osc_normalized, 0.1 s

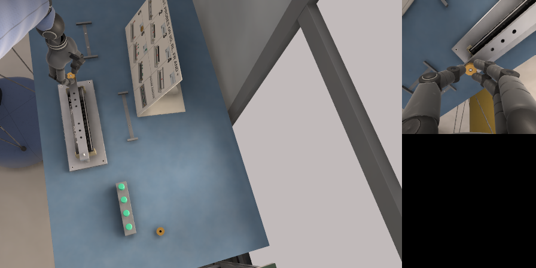R 531 -108 962, -1 0 -100, -45 -89 0, 13, tips 0 -18 176, 15 19 177, -15 17 177. Base. Camera 876 -683 2002, 13 36 -93, 99 6 16

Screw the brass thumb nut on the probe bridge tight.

[0.004, -0.002, 0.000, -0.003, 0.000, -0.286, 1.00, 0.000, 0.000, 0.000, 0.000, 0.000, 0.000, 0.000, 0.000, 0.000, 0.000, 0.000, 0.000]
